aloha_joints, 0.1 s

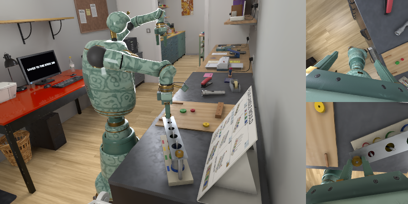R joints 75 140 -86 125 123 -85 40, 124 -566 138, -1 0 -100, -52 -86 0, 28. L joints 135 24 -101 86 165 -121 102, 473 111 368, 0 0 -100, 0 -100 0, 110. Torso joints 308. Base. Camera -294 -1334 569, 38 84 -38, 89 -44 -8
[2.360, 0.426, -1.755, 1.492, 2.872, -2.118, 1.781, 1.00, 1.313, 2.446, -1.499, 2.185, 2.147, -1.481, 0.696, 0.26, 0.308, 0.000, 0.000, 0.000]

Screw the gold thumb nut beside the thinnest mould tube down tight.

[2.361, 0.425, -1.755, 1.490, 2.874, -2.119, 1.781, 1.00, 1.202, 2.451, -1.472, 2.188, 2.150, -1.380, 1.123, 0.00, 0.307, 0.000, 0.000, 0.000]
